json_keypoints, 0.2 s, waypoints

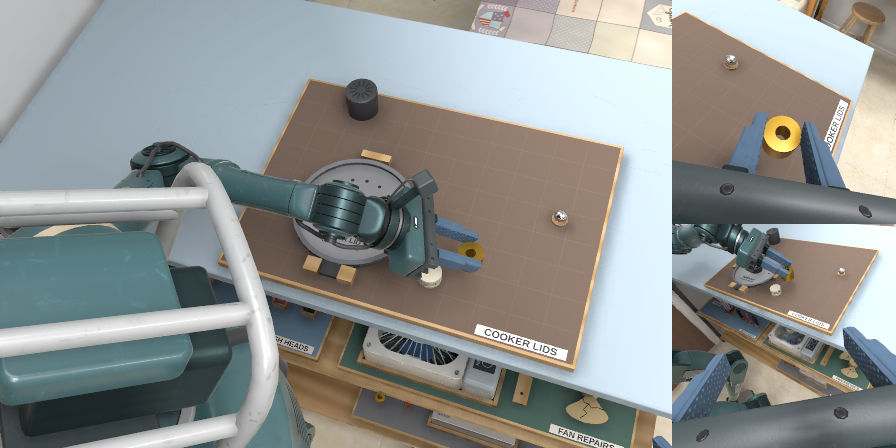R 302 -320 253, 39 76 -52, 89 -45 1, 110. L 474 -23 117, 55 -60 -58, -73 -68 0, 34. Base. Camera 56 -288 1013, 31 42 -85, 68 -72 -10
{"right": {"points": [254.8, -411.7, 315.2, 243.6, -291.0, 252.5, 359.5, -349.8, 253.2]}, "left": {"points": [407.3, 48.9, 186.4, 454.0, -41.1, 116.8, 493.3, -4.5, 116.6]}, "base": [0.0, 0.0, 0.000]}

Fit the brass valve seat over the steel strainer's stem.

{"right": {"points": [254.7, -411.6, 315.6, 243.5, -291.0, 252.8, 359.4, -349.8, 253.6]}, "left": {"points": [399.1, 95.9, 187.4, 463.4, 21.7, 117.7, 477.0, 36.3, 117.6]}}
